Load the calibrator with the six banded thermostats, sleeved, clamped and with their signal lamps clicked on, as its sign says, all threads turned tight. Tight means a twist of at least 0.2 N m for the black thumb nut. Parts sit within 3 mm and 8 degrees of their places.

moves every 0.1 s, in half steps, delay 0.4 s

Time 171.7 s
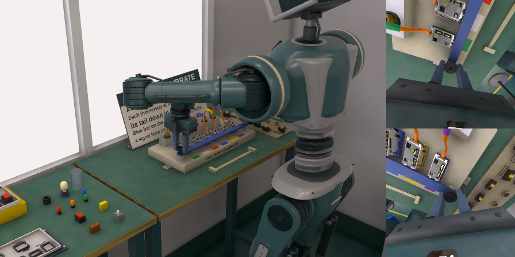C525 R553699694500600501506499600028e625634711 L491697629500600501578500438029e464619563

R499500498500602500500 L502500499500604500500
R499500498498602501500 L502500499500604500500e500490504
R499500498499602503500 L502500499500606500500
R499500498501602502500 L502500499500604500500
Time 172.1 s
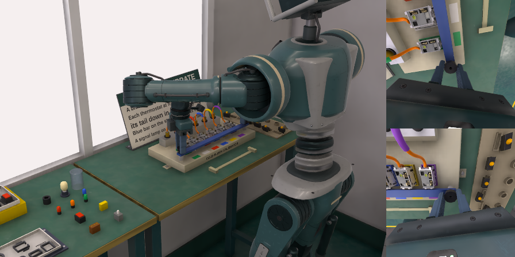C525 R553699694500600501568499573028e625636710 L491697629500600501519501402029e464618563

R499500498498600501500 L502500499499602498500e500490504
R499500498499600503500 L501500497499604498500
R499500498501600502500 L501500497500606500500
R499500498499600503500 L501500497500604500500
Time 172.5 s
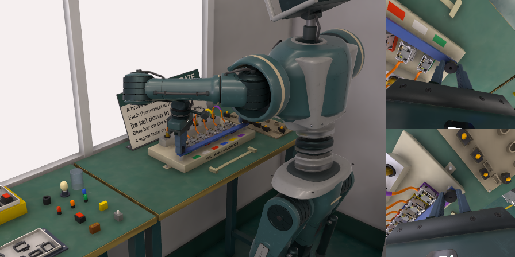C525 R553699694501600501600499505028e626639710 L491697629500600501444501417029e464616564

R499500498499600503500 L501500497499602498500e500490504
R499500498501600502500 L501500497499602498500
R497500499501602502500 L501500497500604500500
R497500499501602502500 L501500497500604500500
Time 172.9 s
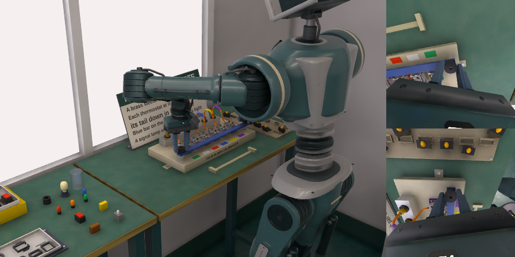C525 R553699694501600501576500435028e626642708 L491697629500600501402500482029e464615564

R497500499501600502500 L501500497499602498500
R497498499501600502500e501510497 L501500497497602499500e501490506
R498498501501600502500 L501500497498604501500
R498498501501600502500 L499500498499604498500
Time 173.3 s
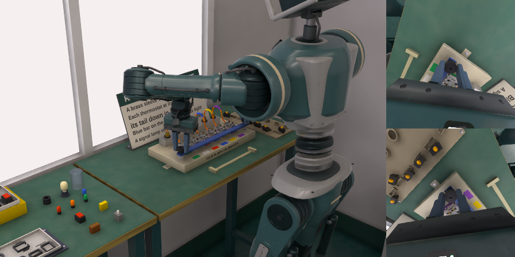C525 R553699694501600501509500400028e626645707 L491697629500600501417499556029e464613565

R498498501501600502500 L499500498499602498500
R498498501501602502500 L499500498500602500500e502490504
R498498501501602502500 L499500498498602501500
R498498501501600502500 L499500498498604501500
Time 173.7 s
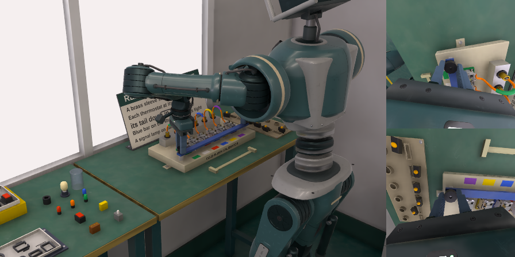C525 R553699693501600500438501421028e627648706 L491698629500600501481499598029e464612566

R498498501501600502500 L500500500500604500500
R498498501501602502500 L500500500498604501500e500494504
R498498501501600502500 L500500500498602501500
R499498503501600502500 L500500500500602500500e502488508
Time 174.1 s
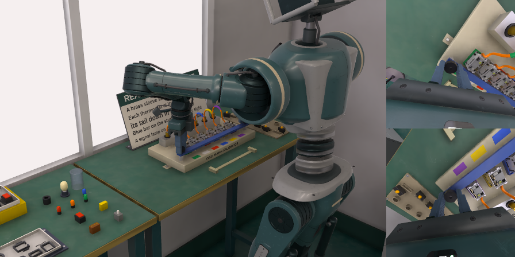C525 R553699693501600500401501486028e627653704 L491698629500600501556499583029e464611566

R499498503501600502500e499526480 L500500500500602500500
R499498503501596502500 L500500500498598501500
R499498503501558502500 L500500500500560500500
R499498503501520502500 L500500500500522500500
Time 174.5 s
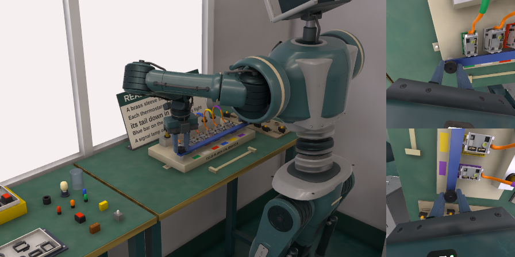C525 R553699693500600500418500558028e626656701 L491698629500600501598499521029e465609567

hold
hold
R501498502501500502510 L500500500500498500510
R501498502501500502509 L500500500500498500508
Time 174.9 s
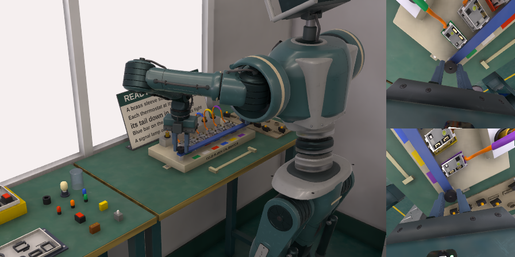C525 R553699693500600500453500588028e626660698 L491698629500600501596500473029e465609567

R500500500500498500500
hold
hold
hold
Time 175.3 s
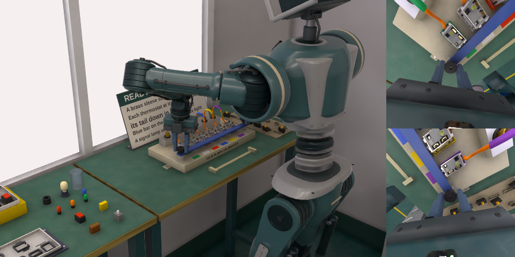C525 R553699694500600501453499588037e626660699 L491698629500600501597500474029e465609567

R500500500500492500500 L500500500500494500500
R500500500502454499500 L500500500500454500500
R500500500502414499500 L500500500500412500500
R500500500500396500500 L500500500500392500500
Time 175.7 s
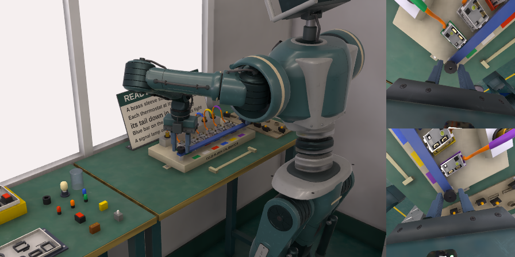C525 R553699693500600501453500588037e626660699 L491698629500600501597500474037e465609567

R500500500500394500500 L502500499500390500500e500502500
R500500500500392500500 L502500499500388500500
R500500500500392500500 L500500500500390500500
R500500500500392500500 L500500500500388500500e501504502
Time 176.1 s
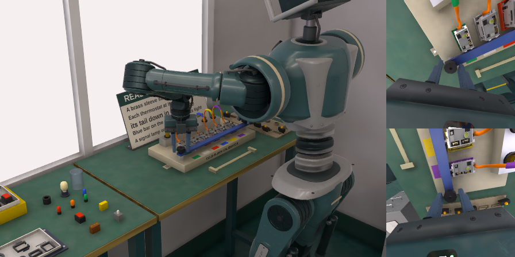C525 R553699693500600501414500552037e626656701 L491698629500600501596500528037e464610567

R499498498500392500500 L498500501500390500500
R500498500500392500500 L500500500500390500500
R500500500502392499500 L499500498500390500500
R500500500502392499500 L500500500500388500500e501506502
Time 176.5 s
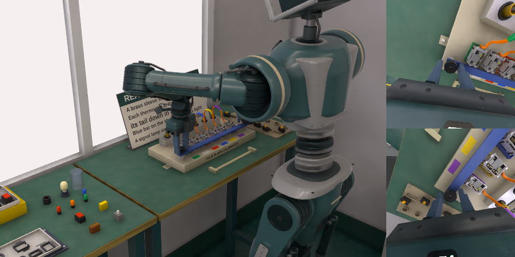C525 R553699693500600501404500472037e627651704 L491698629500600501542499591037e464611566

R500500500500394500500 L500500500500390500500
R500500500500392500500 L500500500500388500500
R500500500500392500500 L500502500500390500500e500504500
R501500497500392500500 L500500500498390501500
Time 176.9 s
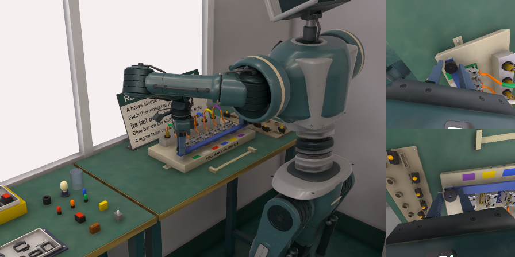C525 R553699693501600501454501411037e626647706 L491698629500600501462500592037e464612566

R500500500500392500500 L500500500498390501500
R500500500500392500500 L502500499501388502500
R500500500500392500500 L500500500501388502500e499508494
R500500500500392500500 L500500500500388500500
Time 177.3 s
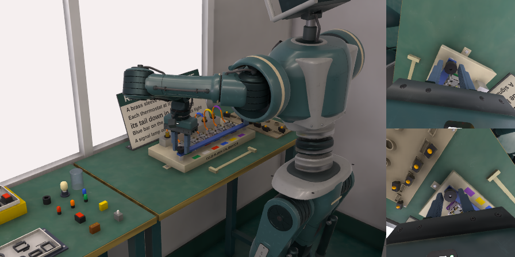C525 R553699693500600501534501406037e626644708 L491698629500600500406500533037e464613565

R500500500502392499500 L500500500500388500500e500502500
R500500500502392499500 L500500500500390500500
R500500500500392500500 L500500500500390500500
R500498500500390500500 L499500498500388500500
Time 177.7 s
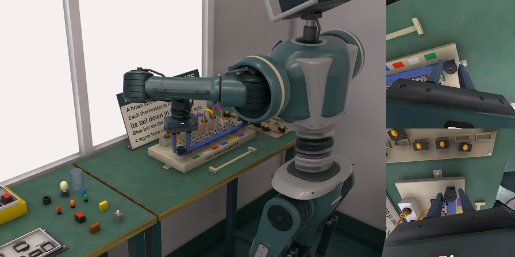C525 R553699693500600501592500460037e626641709 L491698629500600501413501451037e464615564

R500500500501392497500 L500500500500390500500
R499500498500394500500 L500500500498390501500e501506502
R499502498500392500500 L500500500498390501500
R500500500500392500500 L500500500501390502500
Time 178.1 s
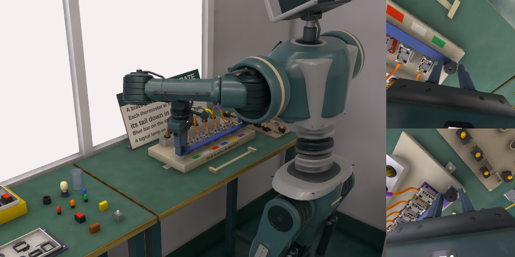C525 R553699693500600501591500541037e626638710 L491698629501600501478501402037e464617563

R500500500500400500486 L500502500501396502486e500502500
R500500500502438499500 L500500500500434500500
R500500500502478499500
hold
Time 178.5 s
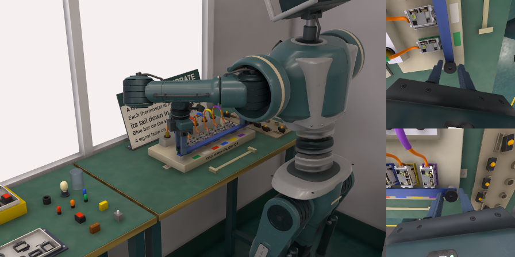C525 R553699693500600501533499594037e625635711 L491698629500600501558501418037e464619563

hold
R498500496500502500495
hold
hold
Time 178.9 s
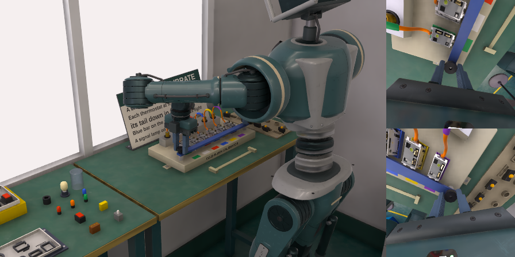C525 R553699694500600501506499600028e625635711 L491698629500600501579501438029e464619563

R498500496500500500500
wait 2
R498500496500544500500 L502498499499544498500
R498500496500586500500 L502500499499588498500
R498500496500600500500 L502498499499602498500
R498500496498602501500 L502498499499604498500
R498500496498602501500 L504498498499604498500e500488504
R498500496498604501500 L504498498499604498500
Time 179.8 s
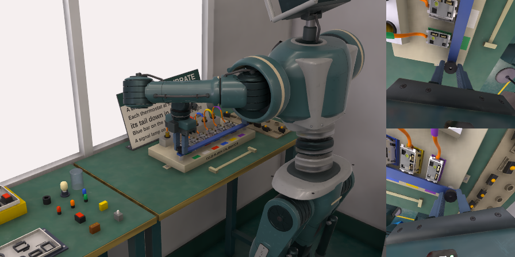C525 R553699694500600501535499594028e625636711 L491698629500600501555501417029e464618563

R498498496498604501500 L503498496499604498500
R498498496498602501500 L503498496499604498500
R498498496499602503500 L503498496497602499500e500490504
R498498496499604503500 L503498496497604499500
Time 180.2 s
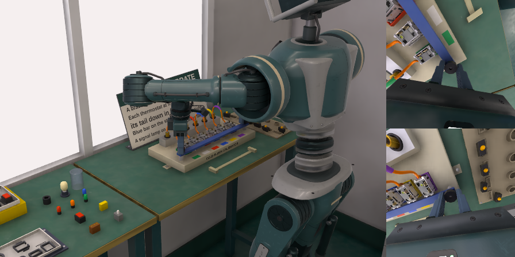C525 R553699694501600501590499543028e626638710 L491698629500600501480501402029e464617564

R498498496499602503500 L503498496497604499500
R498498496499602503500 L503498496498604501500e499488507
R498498496499602503500e501510497 L501498497498602501500
R498498496501604502500 L501498497498604501500
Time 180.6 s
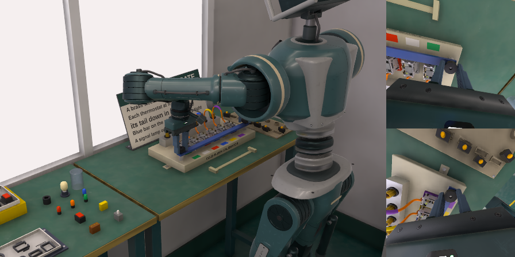C525 R553699694501600501595499469028e626640709 L491698630500600501417501445029e464615564

R497498499501602502500 L501498497498602501500
R497498499501602502500 L501498497498602501500
R497498499501604502500e500510496 L501498497498604501500e500490504
R497498499501604502500 L501498497500604500500
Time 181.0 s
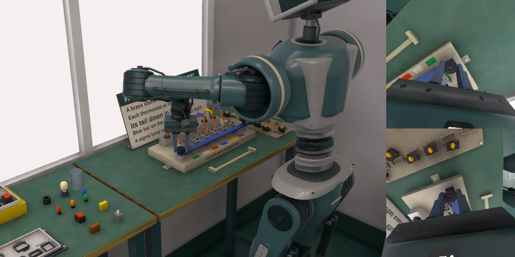C525 R553699694501600501547500412028e626643708 L491698629500600501402500520029e464614565

R497498499501602502500 L501498497500604500500
R497498499501602502500 L501498497498604501500
R497498499501602502500 L501498497500602500500e502488504
R497498499501604502500 L499498498500604500500
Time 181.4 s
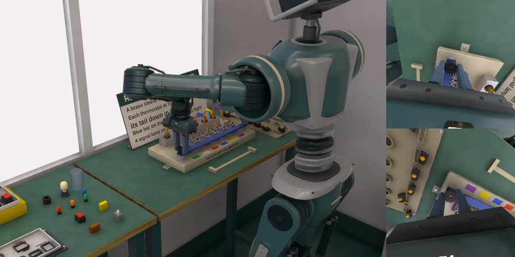C525 R553699693501600500473501404028e626646707 L491698629500600501445499583029e464613566

R497498499501604502500 L499498498500604500500
R497498499501602502500 L499498498500604500500
R497498499501602502500 L499498498500604500500e502490508
R498498501501602502500 L499498498500604500500
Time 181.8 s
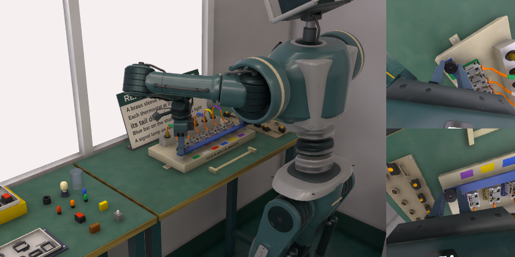C525 R553699693501600500414501450028e626651705 L491698629500600501520499598029e464611566

R498498501501602502500 L500498500500604500500
R498498501501602502500e495530482 L500498500500602500500
R498498501501602502500 L502498499500604500500
R498498501500594500500 L502498499500596500500
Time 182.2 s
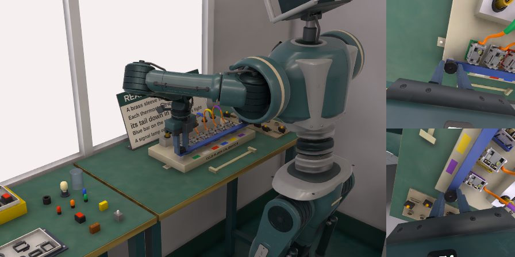C525 R553699693500600500403500523028e627653703 L491698629500600501584499555029e464610567

R498498501500560500500 L502498499500560500500
L502498499500522500500
hold
hold
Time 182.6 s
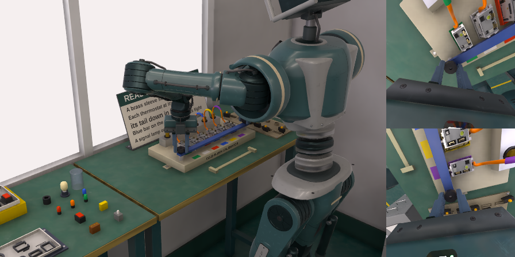C525 R553699693500600500444500583028e626659699 L491698629500600501598500482029e465609567

R500500500500500500500
hold
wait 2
R500500500500500500500
hold
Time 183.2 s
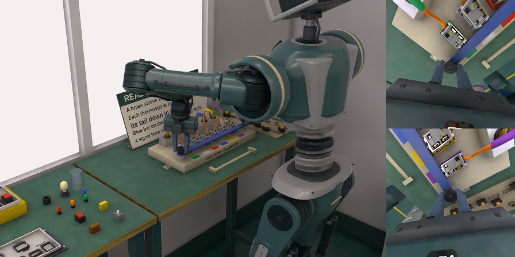C525 R553699693500600501453500588028e626660699 L491698629500600501596500473029e465609567

hold
hold
R500500500500500500510 L502498499500498500510
R500500500500500500509 L502498499500498500508
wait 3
R500500500500470500500 L500500500500472500500
R500498500502426499500 L500500500500426500500
R500498500502400499500 L500500500500398500500
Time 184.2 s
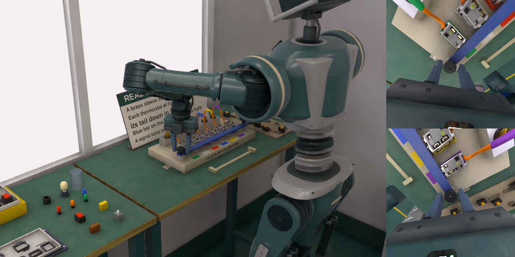C525 R553699693500600501453500588037e626660699 L491698629500600501596500473039e465609567

R500498500500394500500 L500500500500390500500e500504500
R500500500500392500500 L500500500500388500500
R500500500500392500500 L500500500500390500500
R500500500500392500500 L498500501500388500500e500502500
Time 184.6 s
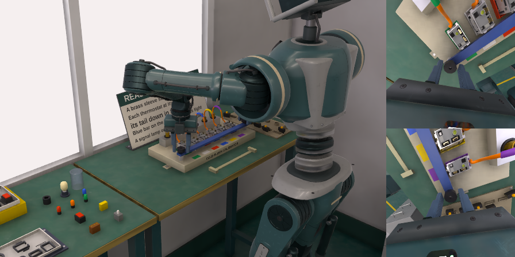C525 R553699693501600501425500566037e626657701 L491698629500600501600500509037e464611566

R500500500500394500500 L498500501500390500500
R500500500500392500500 L500500500500390500500
R500500500500392500500 L502500499500388500500
R499500498500392500500 L500500500500388500500
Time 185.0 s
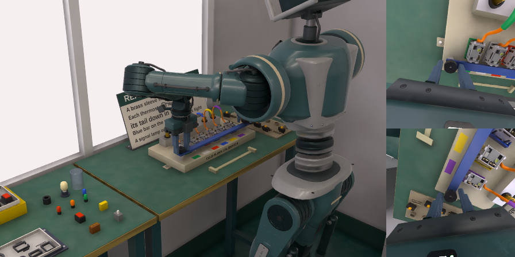C525 R553699693500600501400500499037e627653703 L491698629500600501567499574037e464611566

R500500500502390499500 L500500500500388500500e500502500
R500498500500390500500 L500500500500388500500
R500500500500392500500 L500500500500390500500
R500502500500392500500 L499500498500388500500
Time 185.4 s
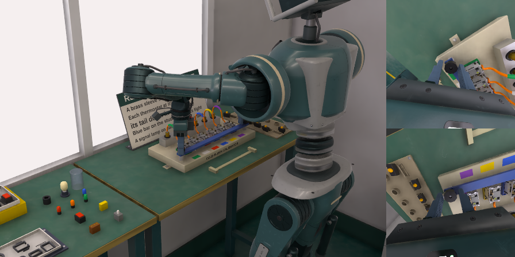C525 R553699693500600501439501421037e627647706 L491698629500600501480500598037e464613565

R500500500500392500500 L500500500501390502500e500502500
R500498500500392500500 L501500502499388503500
R500498500500394500500 L501500502500390500500
R500500500500392500500 L500500500500390500500
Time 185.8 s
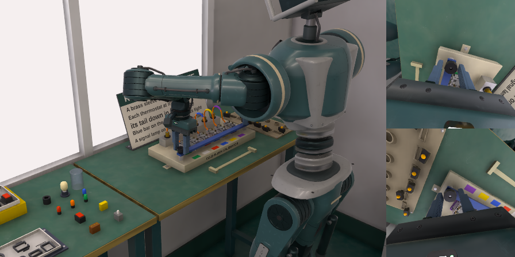C525 R553699693500600501517501401037e626644708 L491698629501600501414500550037e464615564

R500500500502390499500 L501500497500388500500
R500500500502392499500 L500500500500390500500e500502500
R500500500500394500500 L500500500500390500500
R500500500500394500500 L500500500500390500500
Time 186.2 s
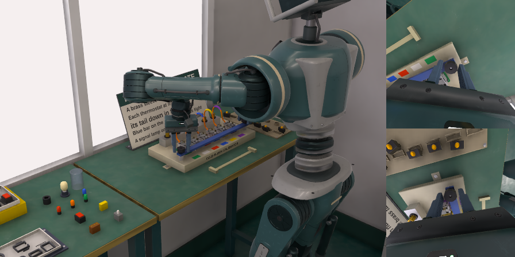C525 R553699693500600501583500445037e626641709 L491698629500600501405500469037e464616564

R500500500500392500500 L499500498500390500500
R499500498500392500500 L499500498498388501500
R500500500501392497500e496480504 L500500500498388501500e500506500
R500500500502392499500 L501500502501390502500
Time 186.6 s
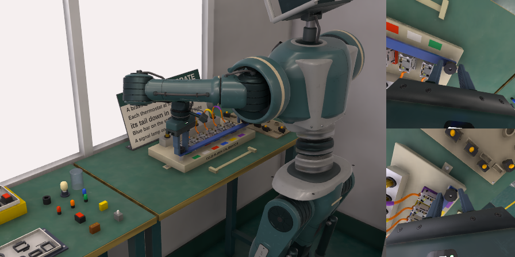C525 R553699693500600501597500523037e626638710 L491698629500600501459501409037e464618563

R499500498500394500486 L500502500501390502486
R500500500500420500500 L500502500500418500500
R500500500500464500500 L500500500500464500500
R498500496
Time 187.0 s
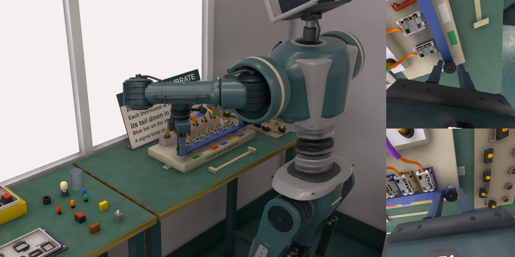C525 R553699693500600501550499587037e625635711 L491698629500600500541500409037e464620563

hold
R498500496500502500494
hold
hold
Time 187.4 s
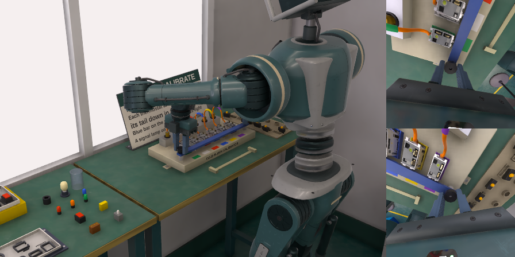C525 R553699694500600501505499600029e625634711 L491698629500600501579501438029e464621562

R498500496500542500500 L501500497499544498500e499490503
R498500496498586501500 L501500497499588498500
R498500496498602501500 L501500497499604498500
R498500496498602501500 L501500497499604498500e499486503
R498500496498602501500 L501500497499606498500
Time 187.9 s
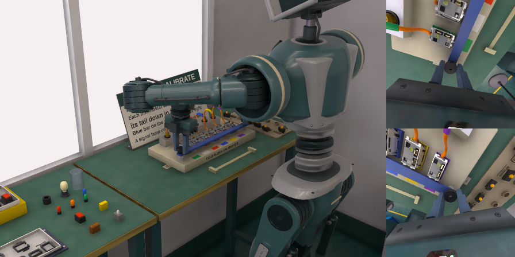C525 R553699694500600501517499598029e625634711 L491698629500600501571501429029e464620562

R498500496498602501500 L501500497499606498500
R498500496499602503500 L501500497497606499500
R498500496499604503500 L501500497497604499500
R498500496499604503500 L501500497497604499500e500490504
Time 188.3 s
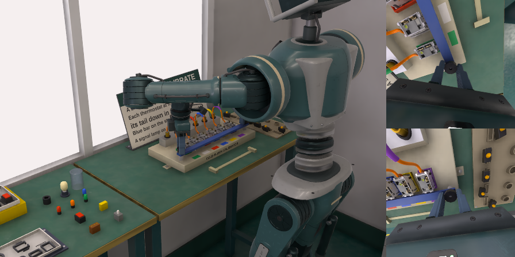C525 R553699694501600501580499560029e625637710 L491698629500600501500501400029e464618563

R499500498499602503500 L501500497498604501500
R499500498499602503500 L501500497498604501500
R499500498499602503500 L501500497498604501500e500488509
R499500498501602502500 L501500497500604500500
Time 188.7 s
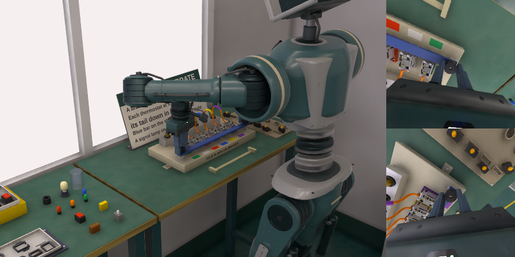C525 R553699694501600501599499487029e626639709 L491698629500600501429501430029e464617564

R499498498501602502500e503510496 L501500497500604500500
R499498498501602502500 L501500497498604501500
R499498498501600502500 L501500497500604500500
R499498498501600502500 L501500497500604500500
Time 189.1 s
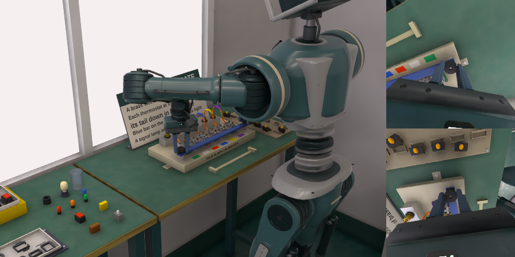C525 R553699694501600501563500422029e626643708 L491698629500600501400500500029e464615564

R499498498501600502500 L501500497500602500500
R499498498501600502500e503508496 L501500497500602500500e501488506
R499498498501600502500e501516493 L501498497500604500500
R499498498501600502500 L501498497500604500500
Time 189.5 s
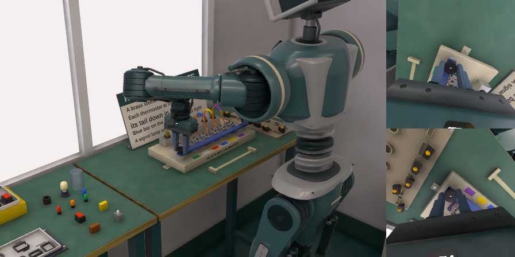C525 R553699694501600500491500400029e626645707 L491698629500600501430500571029e464614565

R499498498501602502500 L501498497500604500500
R497498499500600500500 L501498497500604500500
R497498499500600500500 L501498497500604500500
R497498499500600500500 L502498499500602500500e502488508
